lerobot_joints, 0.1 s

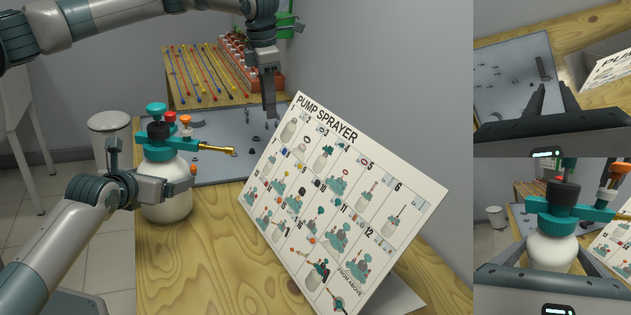R joints 55 23 -77 118 -118 38 -1, 457 189 93, 2 91 -42, 100 -2 0, 117. L joints 104 56 -99 95 91 -89 64, 647 410 190, 12 6 -99, 43 -90 -1, 39. Torso joints 632. Base. Camera 836 -485 593, -25 82 -51, 96 29 0
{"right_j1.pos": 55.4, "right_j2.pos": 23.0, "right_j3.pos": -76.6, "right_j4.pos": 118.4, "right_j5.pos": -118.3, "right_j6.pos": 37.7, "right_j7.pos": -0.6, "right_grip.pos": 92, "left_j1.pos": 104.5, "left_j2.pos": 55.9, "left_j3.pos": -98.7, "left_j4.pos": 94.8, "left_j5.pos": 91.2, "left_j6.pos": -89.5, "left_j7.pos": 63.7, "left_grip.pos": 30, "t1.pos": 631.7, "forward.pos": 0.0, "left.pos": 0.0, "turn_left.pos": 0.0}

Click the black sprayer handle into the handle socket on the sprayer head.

{"right_j1.pos": 55.5, "right_j2.pos": 23.0, "right_j3.pos": -76.6, "right_j4.pos": 118.3, "right_j5.pos": -118.2, "right_j6.pos": 37.6, "right_j7.pos": -0.7, "right_grip.pos": 84, "left_j1.pos": 99.8, "left_j2.pos": 59.2, "left_j3.pos": -100.0, "left_j4.pos": 93.8, "left_j5.pos": 86.2, "left_j6.pos": -83.8, "left_j7.pos": 64.6, "left_grip.pos": 30, "t1.pos": 631.7, "forward.pos": 0.0, "left.pos": 0.0, "turn_left.pos": 0.0}
